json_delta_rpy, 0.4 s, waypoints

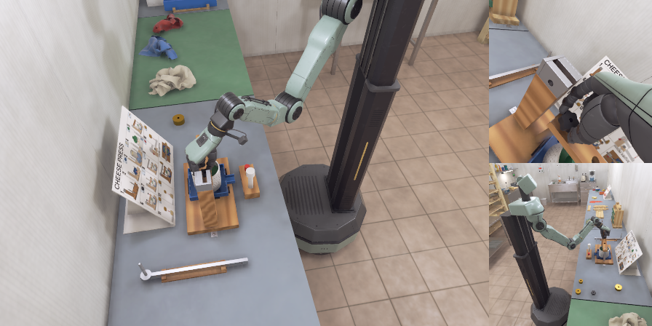R 581 466 1061, 1 0 -100, 89 46 1, 9, tips 1 35 149, 38 72 150, 8 54 83, -13 51 75. Base. Camera 436 1217 1969, 1 -66 -75, -100 2 -3

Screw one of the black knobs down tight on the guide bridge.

{"arm": {"position": {"x": 0.3, "y": 0.5, "z": 0.6}, "rotation": {"roll": 0.3, "pitch": 0.5, "yaw": -0.1}, "grip": 0.02, "thumb": {"thumb_x": 18.0, "thumb_y": 6.2, "thumb_z": -1.7}, "index": {"index_x": -12.5, "index_y": -3.2, "index_z": -2.5}, "middle": {"middle_x": 0.0, "middle_y": 0.0, "middle_z": -0.4}, "ring": {"ring_x": 0.0, "ring_y": 0.1, "ring_z": -1.3}}}
